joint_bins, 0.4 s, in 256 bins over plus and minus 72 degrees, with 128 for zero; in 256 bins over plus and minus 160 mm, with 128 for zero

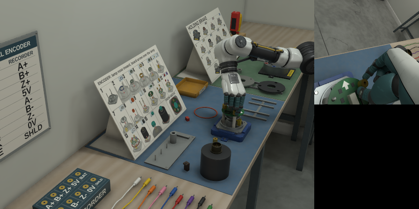R joints 38 25 70 59 -104 -77, 519 -324 110, 0 0 -100, 19 98 0, 5, tips 15 32 125, 15 62 125, 6 44 74, -10 40 66, -22 39 60. Torso joints 453. Base. Camera 1256 756 797, -33 -82 -46, -93 37 0

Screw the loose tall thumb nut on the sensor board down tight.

117 131 143 129 141 154 0 129 140 123 130 116 124 128 128 125 128 128 126 129 129 126 128 128 128 128
